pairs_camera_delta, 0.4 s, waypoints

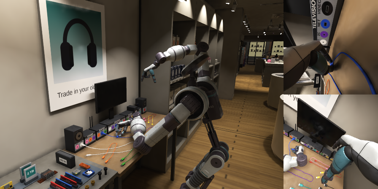R 65 -135 1930, -1 97 24, -86 -13 49, 85, tips 21 -14 152, 22 129 153, 8 55 93. L -221 385 1865, -34 80 -50, 93 22 -28, 0, tips 18 -43 153, 24 -73 156, 8 -54 84. Base. Camera 835, 1 -97 -24

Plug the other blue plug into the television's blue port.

R: position x=-1 y=+0 z=+0 grip=+1 thumb thumb_x=+0 thumb_y=+0 thumb_z=+0 index index_x=+0 index_y=+0 index_z=+0 middle middle_x=+0 middle_y=+0 middle_z=+0 | L: position x=+1 y=-18 z=-5 rotation rx=-0.3 ry=+1.6 rz=-0.1 thumb thumb_x=+5 thumb_y=-17 thumb_z=-5 index index_x=+3 index_y=+20 index_z=-7 middle middle_x=+0 middle_y=+0 middle_z=-4 | base forward=+0 left=+0 turn_left=+0.0
